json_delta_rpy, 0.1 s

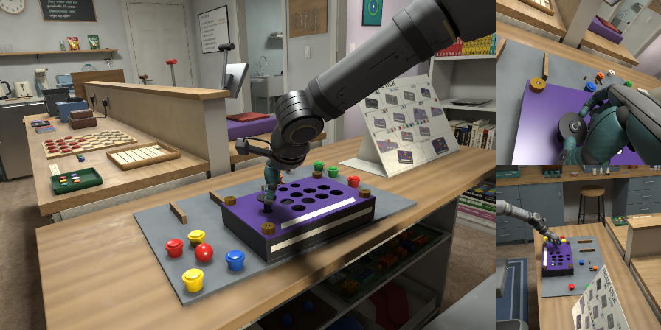R 488 178 91, 13 20 -97, 81 -58 0, 20, tips 14 16 91, 14 61 91, 5 37 55. Base. Camera 1 498 358, 82 -47 -31, -51 -86 -6

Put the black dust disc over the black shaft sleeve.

{"arm": {"position": {"x": -0.3, "y": 0.7, "z": -7.8}, "grip": 0.07}}
